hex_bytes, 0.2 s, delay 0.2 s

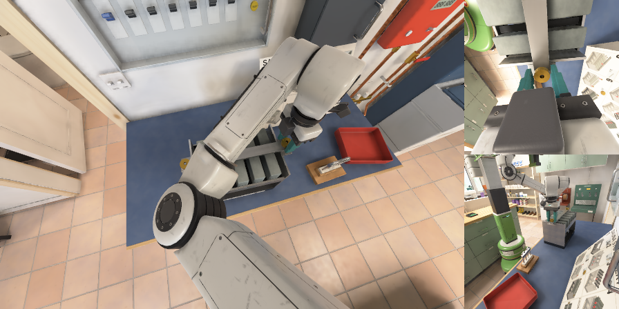R 164 411 224, -1 100 -1, -31 0 95, 37. Camera 650, 0 91 41, 100 0 0

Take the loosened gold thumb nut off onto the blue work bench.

8018017FC7FD803AC39B1
